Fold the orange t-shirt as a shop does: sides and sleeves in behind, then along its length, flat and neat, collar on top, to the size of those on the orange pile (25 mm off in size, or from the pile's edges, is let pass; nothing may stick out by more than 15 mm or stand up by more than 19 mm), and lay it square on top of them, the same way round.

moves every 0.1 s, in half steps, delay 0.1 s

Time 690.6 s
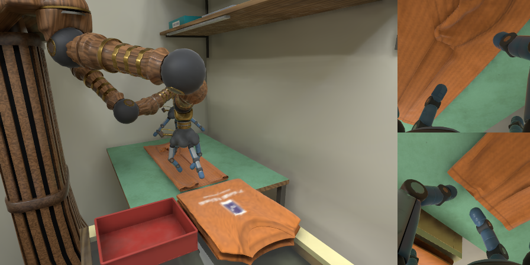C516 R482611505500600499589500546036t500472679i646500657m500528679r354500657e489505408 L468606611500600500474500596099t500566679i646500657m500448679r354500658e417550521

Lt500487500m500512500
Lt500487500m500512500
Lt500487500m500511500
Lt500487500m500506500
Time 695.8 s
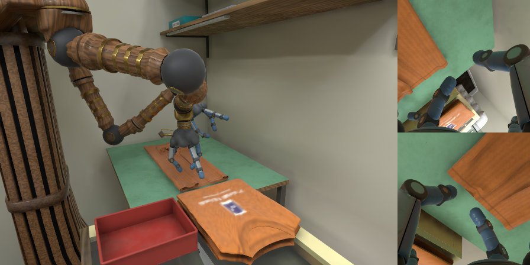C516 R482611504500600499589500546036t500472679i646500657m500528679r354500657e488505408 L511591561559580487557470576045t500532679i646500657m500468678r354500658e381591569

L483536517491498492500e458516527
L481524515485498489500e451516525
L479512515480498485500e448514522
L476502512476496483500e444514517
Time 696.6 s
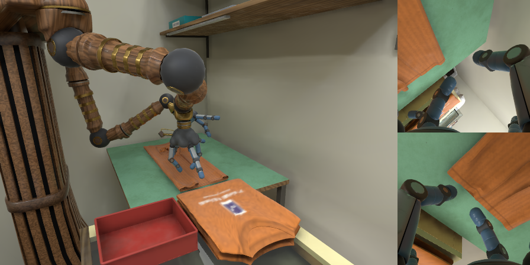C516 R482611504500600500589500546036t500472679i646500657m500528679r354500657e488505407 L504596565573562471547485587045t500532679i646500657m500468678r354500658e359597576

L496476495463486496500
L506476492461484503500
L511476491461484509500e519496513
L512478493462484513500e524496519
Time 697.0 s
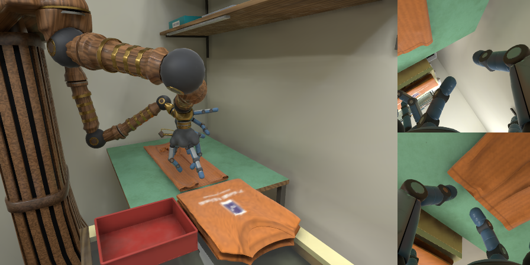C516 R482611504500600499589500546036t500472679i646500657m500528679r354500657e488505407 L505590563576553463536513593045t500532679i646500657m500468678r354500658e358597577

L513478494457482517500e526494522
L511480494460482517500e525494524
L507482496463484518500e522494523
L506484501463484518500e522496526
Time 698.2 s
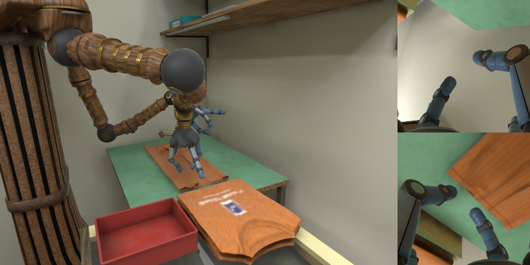C516 R482611504500600499589500546036t500472679i646500657m500528679r354500657e488505407 L509585563570552451479581556045t500532679i646500657m500468678r354500658e366594593

L489512515470484527500e502492540
L486516517472482528500e501492538
L483520517473482530500e498492538
L481524518473482530500e495490541
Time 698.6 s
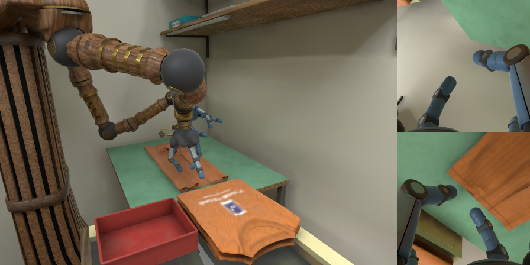C516 R482611504500600500589500546036t500472679i646500657m500528679r354500657e488505407 L507588567566555448456584532045t500532679i646500657m500468678r354500658e365593600

L480524519473482530500e492490540
L477526522474480532500e492490540
L474530522474480532500e489490540
L471532521476480530500e486490540
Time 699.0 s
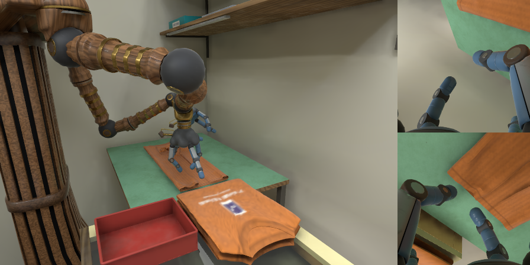C516 R482611504500600500589500546036t500472679i646500657m500528679r354500657e488505407 L502595571560559446434575507045t500532679i646500657m500468678r354500658e362591607

L469534523477480532500e486490540
L464538519477480535500e486486543
L459544516484486537500e489480556
L460544505494500531500e502472566
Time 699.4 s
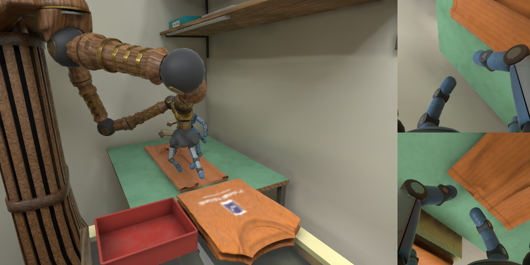C516 R482611504500600500589500546036t500472679i646500657m500528679r354500657e488505407 L496603575554563444418555483045t500532679i646500657m500468678r354500658e357589615

L468534493507514521500e519466567
L477522485516524510500e532462564
L482514481521530503500e541462559
L485510481523532502500e546462553
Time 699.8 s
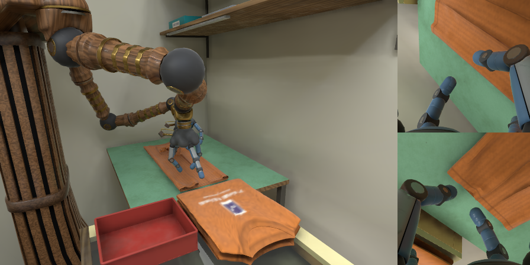C516 R482611505500600499589500546036t500472679i646500657m500528679r354500657e488505407 L489610573539573444411545496045t500532679i646500657m500468678r354500658e362583628

L489506483521532501500e550460545
L490504485520532499500e549460540
L491502489518530500500e549460537
L492500491518530500500e551458533
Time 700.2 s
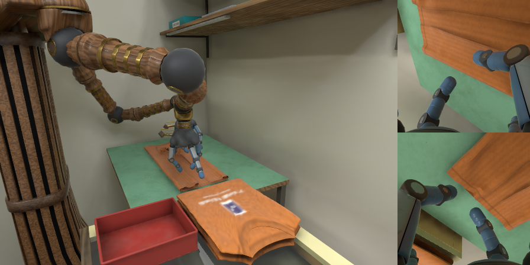C516 R482611505500600499589500546036t500472679i646500657m500528679r354500657e488505407 L487613569526582449413543524045t500532679i646500657m500468678r354500658e372574637

L494500492517530499500e550458529
L494500492517528499500e549458525
L496496493517526499500e549460522
L498494494516526500500e551458518
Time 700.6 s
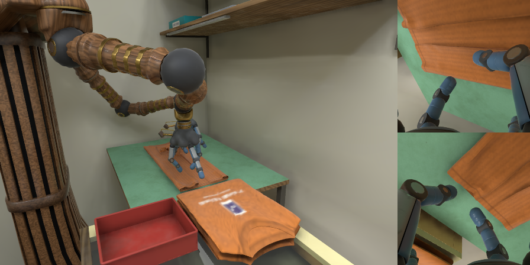C516 R482611505500600499589500546036t500472679i646500657m500528679r354500657e488505407 L485613568516588456421538548045t500532679i646500657m500468678r354500658e382566643

L499494496516524500500
L500492497516524500500e547458513
L499492496514524499500e547458513
L500490497514522499500e546460509
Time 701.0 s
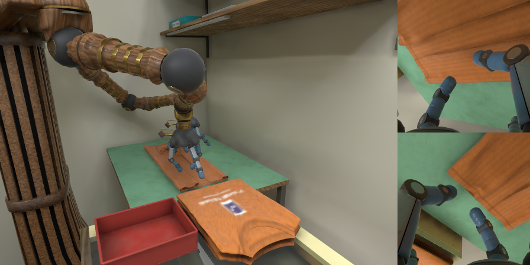C516 R482611504500600499589500546036t500472679i646500657m500528679r354500657e488505407 L486612567509593464432532566045t500532679i646500657m500468678r354500658e391557646

L502488499513522500500e545462504
L503486497513520500500e544460503
L503486497513520500500e541462500
L504488499513520500500e540464498
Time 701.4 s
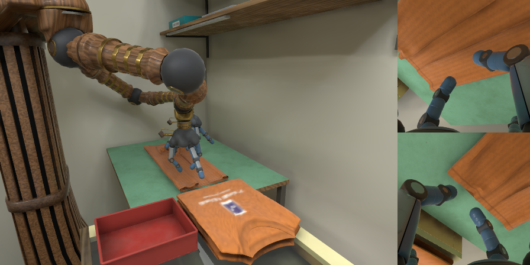C516 R482611504500600499589500546036t500472679i646500657m500528679r354500657e488505407 L486610566504596473444524579045t500532679i646500657m500468678r354500658e400548647

L504486499512518498500e537464498
L505484496512516498500e536466496
L503484497510516500500e535466495
L503486497510516500500e533468493
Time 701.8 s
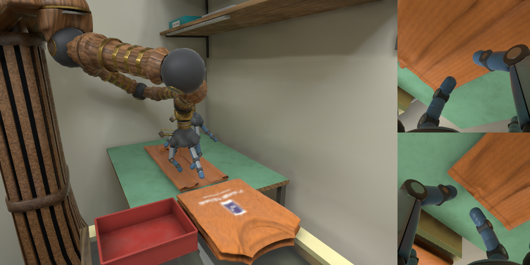C516 R482611504500600499589500546036t500472679i646500657m500528679r354500657e488505407 L488607566501598482457516589045t500532679i646500657m500468678r354500658e408541646

L504486499510514500500e531470493
L506486498510514500500e529472491
L507484499509512498500e528472493
L506486498507512499500e525474492
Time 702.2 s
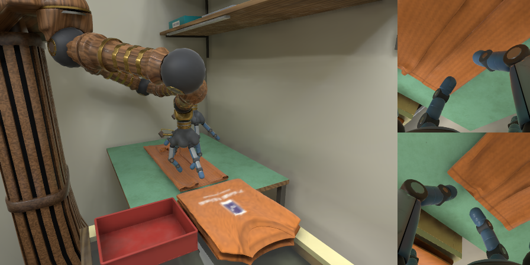C516 R482611504500600499589500546036t500472679i646500657m500528679r354500657e488505407 L490604566500599490466510594045t500532679i646500657m500468678r354500658e414534645

L503486497507512499500e524476491
L503486497507510499500e521480491
L503488497506508501500e521480491
L502490499506508501500
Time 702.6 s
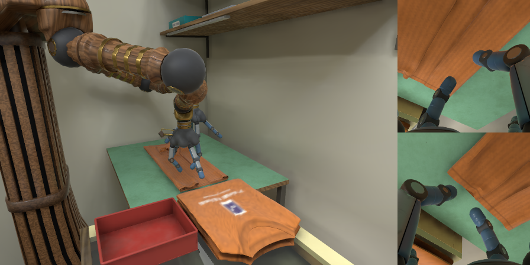C516 R482611504500600499589500546036t500472679i646500657m500528679r354500657e488505407 L491602565500600494473506596045t500532679i646500657m500468678r354500658e418530644

L502488499504508499500
L502488499504506499500
L502490499504506499500
L502492499
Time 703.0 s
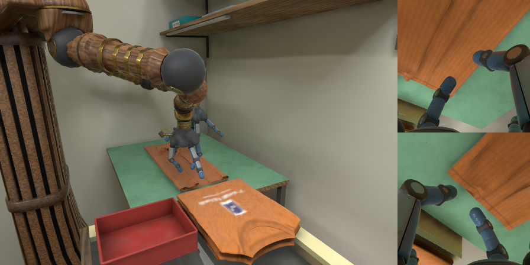C516 R482611504500600499589500546036t500472679i646500657m500528679r354500657e488505407 L492600565500600498479502598045t500532679i646500657m500468678r354500658e421527643

L502494499503504500500e512484495
L500494500503504500500
L500494500
L497496500
